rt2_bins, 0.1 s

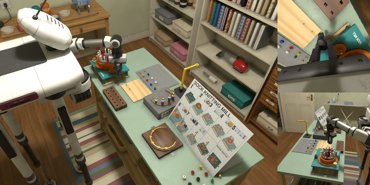R 557 176 126, 0 -1 -100, -85 52 -1, 21. Base. Camera 66 -939 1083, 36 62 -69, 86 -50 0

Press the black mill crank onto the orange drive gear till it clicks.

0 126 140 133 129 129 154 227 128 128 128
